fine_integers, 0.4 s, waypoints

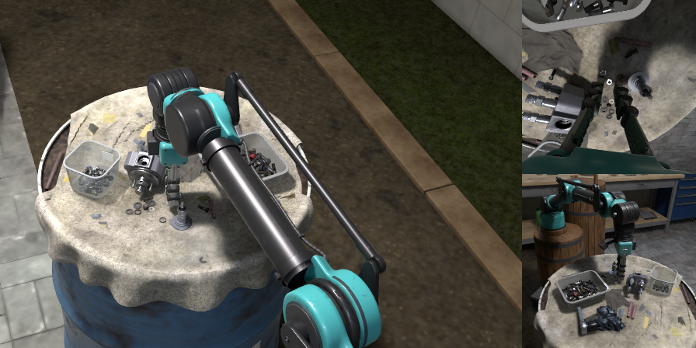R 755 676 36, 0 0 -100, -85 -53 0, 20. Camera -99 260 1009, 70 19 -69, 36 -93 11
75488,67556,3621,27446,-15278,44,1952

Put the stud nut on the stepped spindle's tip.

75444,67584,2571,27434,-15251,74,1949
